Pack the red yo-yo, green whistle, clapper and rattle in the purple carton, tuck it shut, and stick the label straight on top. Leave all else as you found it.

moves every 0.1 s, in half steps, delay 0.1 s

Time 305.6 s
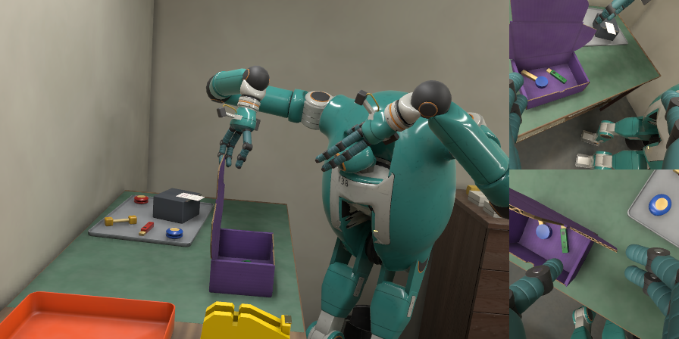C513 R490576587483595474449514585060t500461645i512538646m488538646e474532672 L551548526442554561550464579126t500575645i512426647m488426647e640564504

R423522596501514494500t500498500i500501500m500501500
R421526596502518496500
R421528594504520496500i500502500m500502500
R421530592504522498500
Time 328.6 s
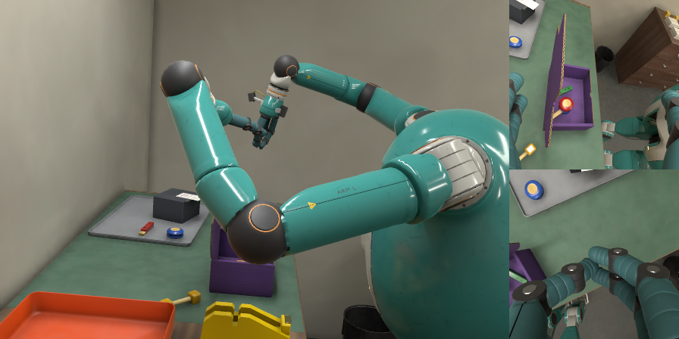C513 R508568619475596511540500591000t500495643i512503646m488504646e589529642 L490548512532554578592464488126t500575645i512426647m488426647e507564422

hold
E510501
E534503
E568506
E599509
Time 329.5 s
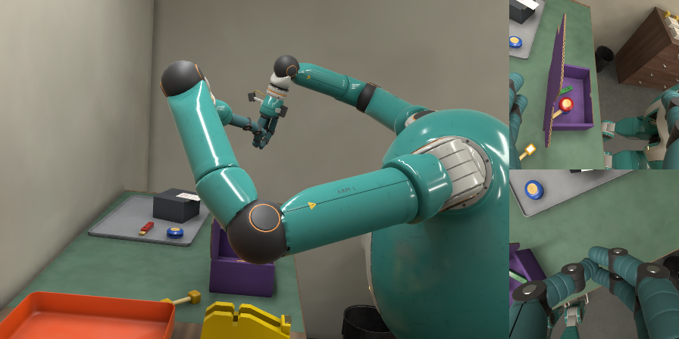C513 R508568619475596511540500591000t500495643i512503646m488504646e589529642 L490548512532554578592464488126t500575645i512426647m488426647e507564422

hold
hold
hold
hold
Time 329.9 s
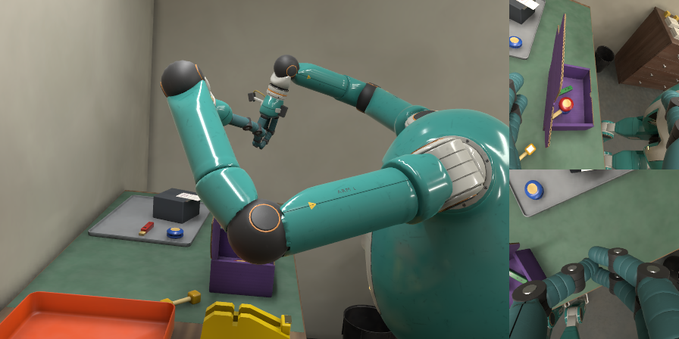C513 R508568619475596511540500591000t500495643i512503646m488504646e589529642 L490548512532554578592464488126t500575645i512426647m488426647e507564422

hold
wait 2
L495514497498496499500t500498501i500502501m500502501
L492528494497490497500t500491503i500507502m500507502
L490534494497486495500t500495500i500505500m500505500
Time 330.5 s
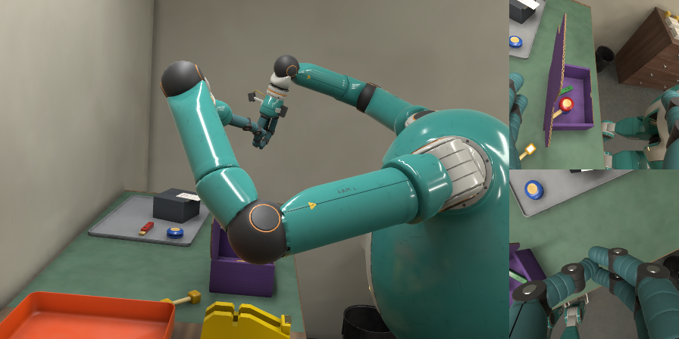C513 R508568619475596511540500591000t500495643i512503646m488504646e589529642 L489549512531554578592463489126t500575646i512426647m488426647e508565421

L490534494495484495500
L490534494494480493500t500500498i500502499m500502499
L490534492492476492500t500498499i500503499m500503499
L490534492491474490500t500497500i500504500m500504500
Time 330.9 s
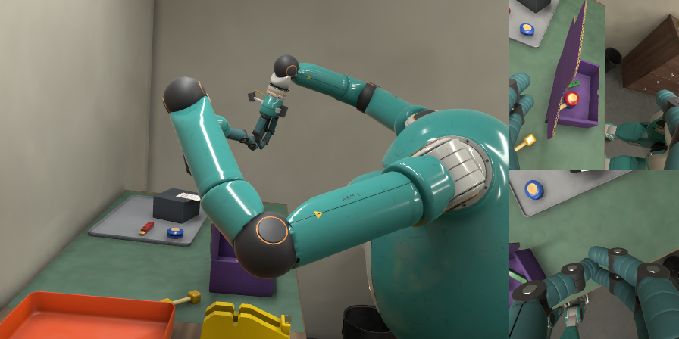C513 R508568619475596511540500591000t500495643i512503646m488504646e589529642 L487557511524556580591459502120t500569646i512432647m488432647e511568417

L490532492491472490500t500496500i500504500m500504500
L492532492489470488500t500496500i500504500m500504500
L492532492488468486500i500504500m500504500
L490532492488466486500t500497500i500504500m500504500
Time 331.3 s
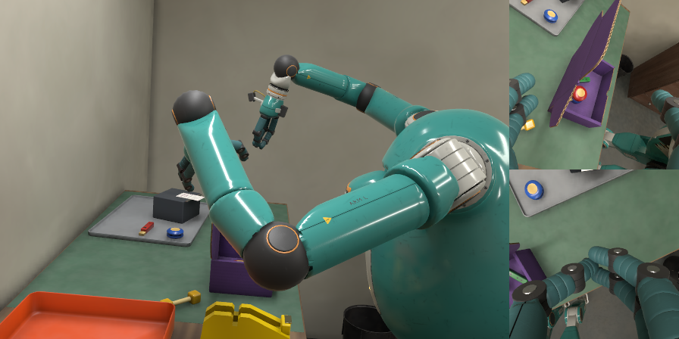C513 R508568619475596511540500591000t500495643i512503646m488504646e589529642 L485564509512560579585453523110t500565646i512437647m488437647e514569411

L490532492488464486500t500497500i500504500m500504500
L492532492486464485500t500497500i500504500m500504500
L492532492486462483500t500493500i500504500m500504500
L490530492486460483500t500497500i500504500m500504500
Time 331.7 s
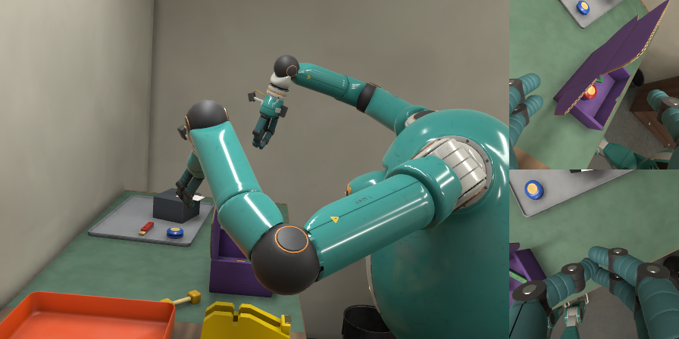C513 R508568619475596511540500591000t500495643i512503646m488504646e589529642 L482571507498567574570447549102t500561646i512442647m488442647e516568407

L492532492486460483500t500494500i500505500m500505500
L492532494486460483500t500498500i500505500m500505500
L490532494483460481500t500494500i500505500m500505500
L490532494483460481500t500498500i500505500m500505500
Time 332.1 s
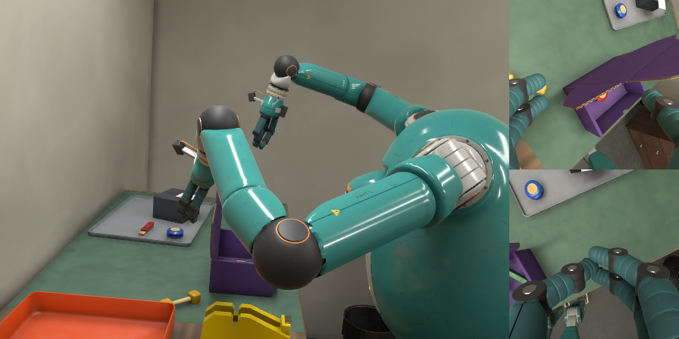C513 R508568619475596511540500591000t500495643i512503646m488504646e589529642 L480578505487575565545446572091t500555646i512447647m488447647e516565406

L490532494483462481500t500494500i500505500m500505500
L490532494483462481500t500498500i500505500m500505500
L490530494483460481500t500494500i500505500m500505500
L491532496483462481500t500498500i500505500m500505500
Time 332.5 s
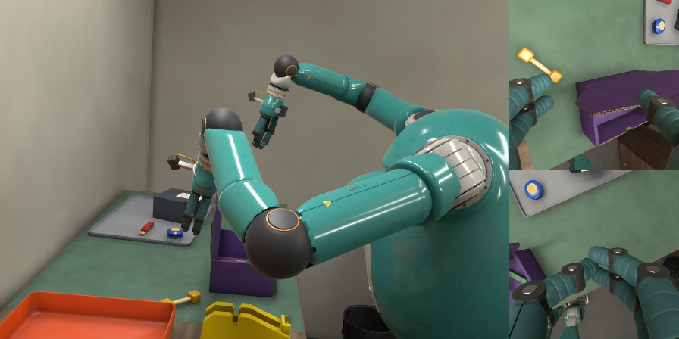C513 R508568619475596511540500591000t500495643i512503646m488504646e589529642 L478586504482585550514452587080t500550646i512453647m488453647e513563410

L491534496483464481500t500494500i500505500m500505500
L489532496483466481500t500497500i500505500m500505500
L489532496484466483500t500495500i500505500m500505500
L491534496484468485500t500499500i500503500m500503500
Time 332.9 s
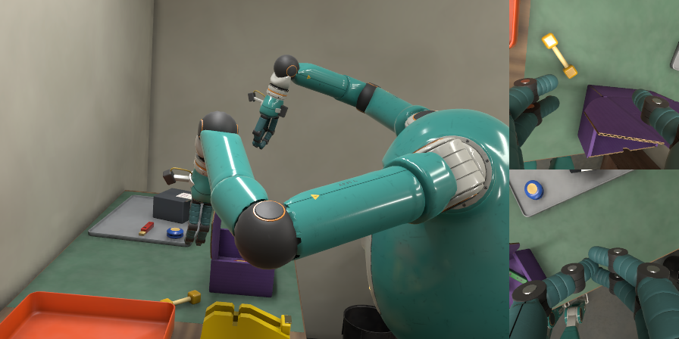C513 R508568619475596511540500591000t500495643i512503646m488504646e589529642 L476593502483593534483464592070t500545646i512459647m488459647e509563416

L491534496484470485500t500492500i500505500m500505500
L489532498484472485500t500496500i500505500m500505500
L490532500484474485500t500492500i500505500m500505500
L491534498485476487500i500505500m500505500
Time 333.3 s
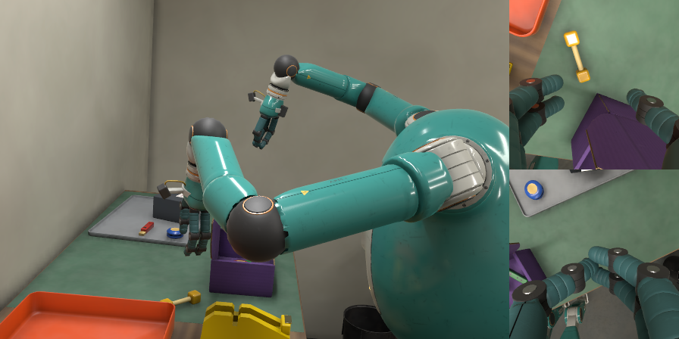C513 R508568619475596511540500591000t500495643i512503646m488504646e589529642 L474600501488597519459478588059t500540646i512464647m488464647e506564423

L491534498485478489500t500495500i500505500m500505500
L493534498487478491500t500495500i500505500m500505500
L494538499487480491500t500494500i500505500m500505500
L494546499488484493500t500497499i500502499m500502499
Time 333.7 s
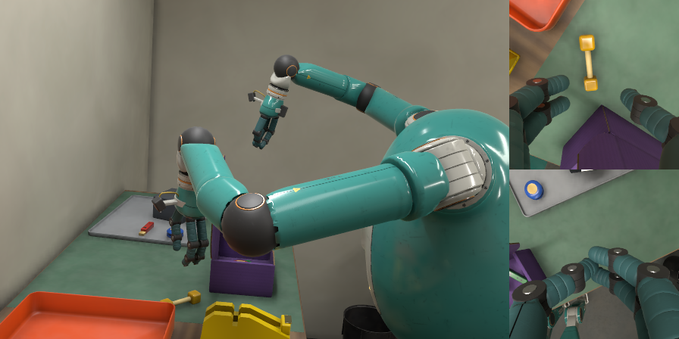C513 R508568619475596511540500591000t500495643i512503646m488504646e589529642 L472608501495600507442491581047t500534646i512469647m488469647e505565430

L494550499490486494500t500488497i500509498m500509498
L498534499t500495499i500503500m500503500
L500512500498498499500t500490498i500507499m500507499
Lt500504501i500497501m500497501
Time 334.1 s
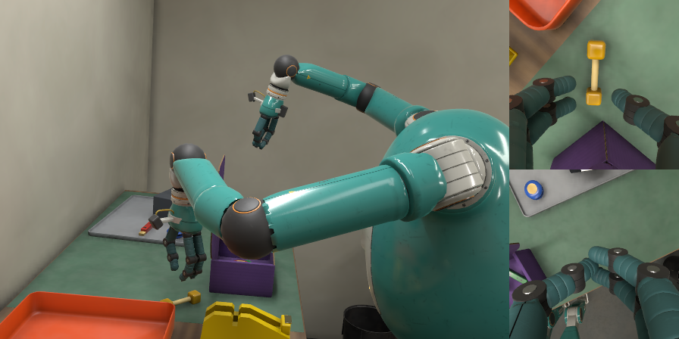C513 R508568619475596511540500591000t500495643i512503646m488504646e589529642 L471617500499600500434500575031t500524644i512476646m488476646e504568434

hold
L500506500t500504502i500497501m500497501
L499538504
L500570508t500498500i500503500m500503500
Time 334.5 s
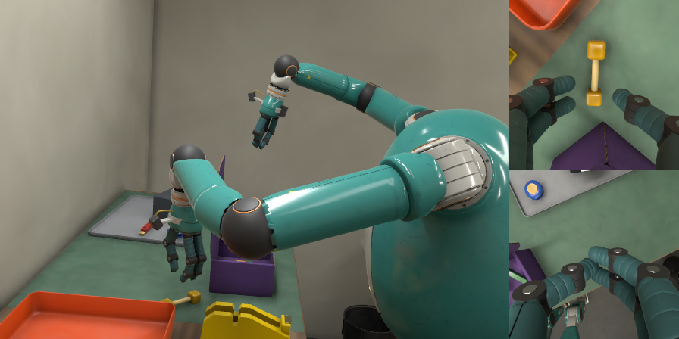C513 R508568619475596511540500591000t500495643i512503646m488504646e589529642 L471617500500600499434501575036t500527645i512474647m488474647e504568435

L501574506t500494498i500505499m500505499
L500558502t500496500i500503500m500503500e512532505
L500542500t500495499i500503499m500503499
L500530500t500488497i500509498m500509498
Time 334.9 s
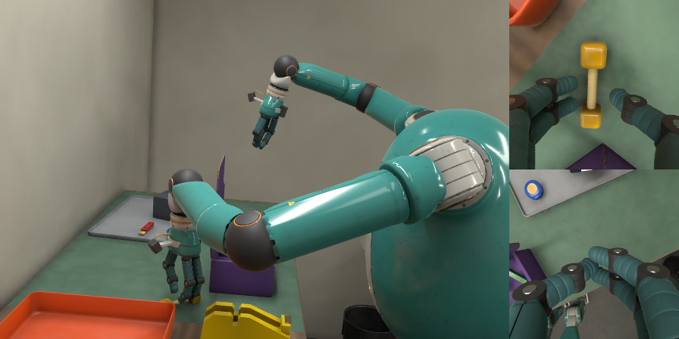C513 R508568619475596511540500591000t500495643i512503646m488504646e589529642 L471631502500600499434501575028t500523645i512477646m488477646e506575436

L500516500t500498500i500502500m500502500
Lt500504501i500499501m500499501
Lt500507502m500496502
L500502500t500499502i500502501m500501502
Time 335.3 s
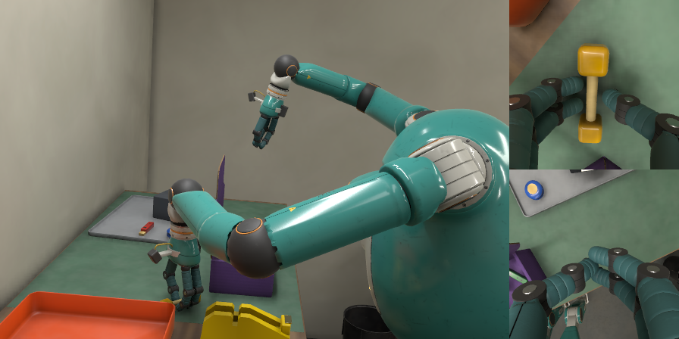C513 R508568619475596511540500591000t500495643i512503646m488504646e589529642 L471635502500600499434500575019t500518644i512481646m488482645e507577437

Lt500498501i500504501m500503501
Lt500497500m500504500
Lt500495500i500505500m500506500
Lt500495500i500506500
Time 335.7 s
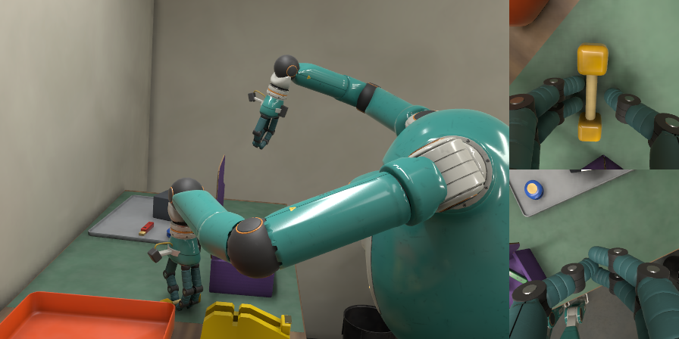C513 R508568619475596511540500591000t500495643i512503646m488504646e589529642 L471635502500600499434500576018t500518645i512484647m488482647e507576437

Lt500496500m500505500
Lt500495500i500506500m500506500
Lt500495500i500506500
Lt500497500i500506500m500505500
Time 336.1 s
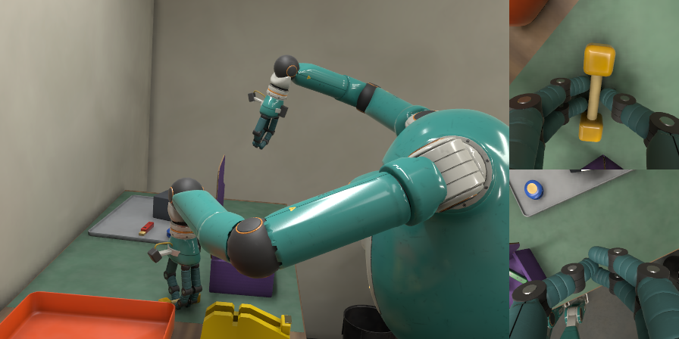C513 R508568619475596511540500591000t500495643i512503646m488504646e589529642 L471635502500600499434500576009t500514646i512489647m488487647e507577437

Lt500494498i500505498m500504498
Lt500484492i500512494m500512494
Lt500475485i500519489m500518490
Lt500473484i500520489m500519490
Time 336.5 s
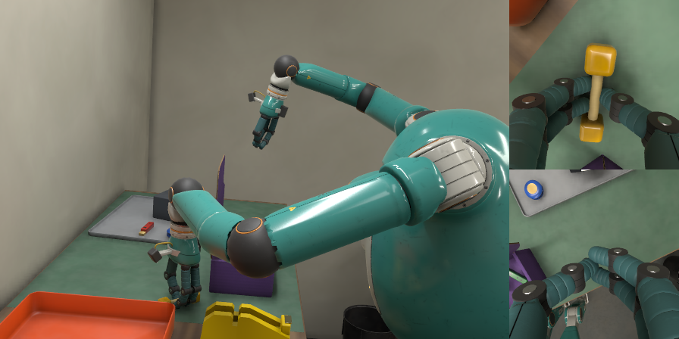C513 R508568619475596511540500591000t500495643i512503646m488504646e589529642 L471635502499600499434500575004t500512645i512491647m488490646e507577437

Li500521489
Lt500485491i500514493m500513494
Lt500486492
hold
